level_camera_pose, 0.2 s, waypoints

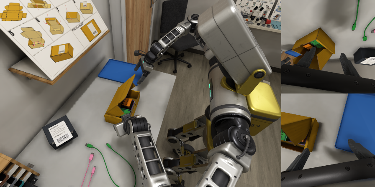R 10 648 712, -48 88 -7, -18 -2 98, 110. L -50 624 354, -30 81 51, -87 -1 -49, 70. Base. Camera 770, 3 75 66, 100 -5 0
R503662428452588493482498598110 L488656338470581551413499451070 B500500500

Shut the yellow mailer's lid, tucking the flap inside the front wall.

R497662430458589483456496590110 L487654339492581558405512470070
